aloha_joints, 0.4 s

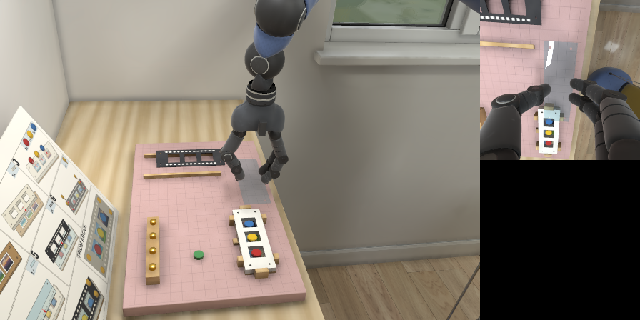R joints 115 34 -120 114 -68 11 -27, 701 -165 946, 1 -1 -100, -97 -24 -1, 34, tips 0 -29 177, 15 27 178, -15 28 178. Torso joints 661. Camera 690 643 1502, 4 -84 -55, -99 -9 6
[2.004, 0.599, -2.086, 1.996, -1.195, 0.200, -0.466, 0.22, 0.000, -0.029, 0.177, 0.015, 0.027, 0.178, -0.015, 0.028, 0.178, 0.661]

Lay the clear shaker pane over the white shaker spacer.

[1.973, 0.439, -2.026, 1.970, -1.175, 0.216, -0.317, 0.12, 0.000, -0.023, 0.175, 0.015, 0.023, 0.178, -0.015, 0.023, 0.178, 0.660]
